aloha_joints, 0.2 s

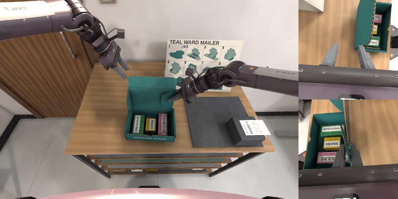R joints 93 49 -119 90 -23 35 -123, 536 -99 164, 2 77 -64, 100 -3 0, 12. L joints 115 30 -126 78 -46 44 -122, 595 104 273, -2 -47 -88, -100 4 0, 44. Torso joints 846. Base. Head 0 53. Camera 133 -1 688, 60 0 -80, 0 -100 0
[2.009, 0.516, -2.193, 1.355, -0.807, 0.768, -2.126, 0.40, 1.617, 0.850, -2.075, 1.572, -0.402, 0.614, -2.150, 0.11, 0.846, 0.000, 0.000, 0.000, -0.001, 0.919]

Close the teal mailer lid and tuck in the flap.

[2.005, 0.359, -2.156, 1.299, -0.847, 0.742, -2.036, 0.40, 1.618, 0.857, -2.074, 1.580, -0.403, 0.608, -2.147, 0.07, 0.846, 0.000, 0.000, 0.000, -0.003, 0.918]
